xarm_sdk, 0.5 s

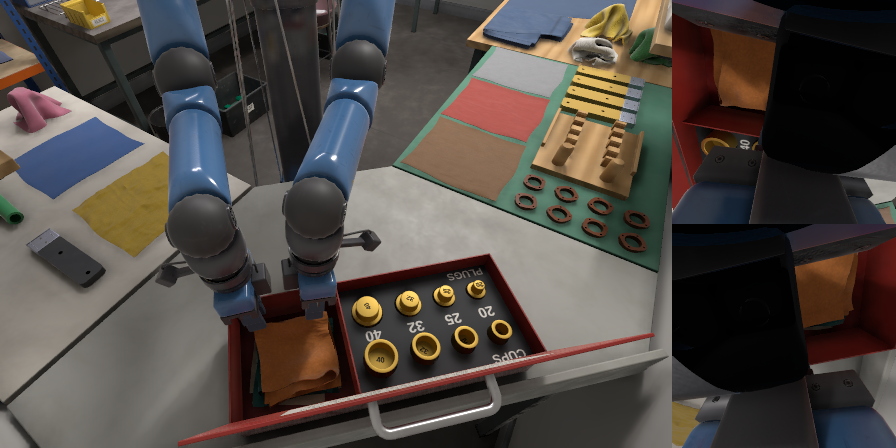R 680 -62 80, 6 10 -99, 99 12 7, 16. L 669 32 80, 8 -8 -99, -99 -12 -7, 16. Base. Camera 947 58 625, -64 4 -77, 8 100 -2
right.set_servo_cartesian([680.2, -62.4, 80.0, 176.1, -5.1, 97.1])
right.set_gripper_position(141)
left.set_servo_cartesian([668.8, 31.6, 79.5, -176.1, -5.1, -83.2])
left.set_gripper_position(142)
base.move(0.0, 0.0, 0.0)

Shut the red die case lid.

right.set_servo_cartesian([679.3, -63.1, 131.5, 169.4, -5.1, 97.7])
left.set_servo_cartesian([668.0, 31.6, 131.2, -169.7, -4.7, -83.7])
base.move(0.2, 0.0, 0.0)
